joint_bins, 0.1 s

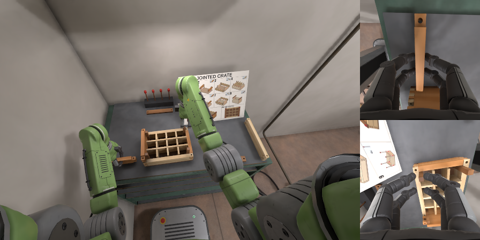R joints -14 1 68 40 127 139 -34, 541 -82 156, 0 0 -100, -100 9 0, 14, tips 19 -15 146, 18 15 146, -18 16 147, -18 -15 146. L joints 15 -30 61 75 130 135 -65, 407 285 67, 0 0 -100, 100 1 0, 12, tips 18 13 146, 18 -14 146, -18 -14 146, -18 14 146. Torso joints 834. Base. Head -6 54. Camera 107 -6 791, 58 -6 -81, -11 -99 0

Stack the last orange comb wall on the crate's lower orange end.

136 120 133 131 127 130 123 28 128 128 128 128 128 128 128 128 128 128 128 128 125 123 142 125 118 141 117 1 128 128 128 128 128 128 128 128 128 128 128 128 128 128 128 128 128 128
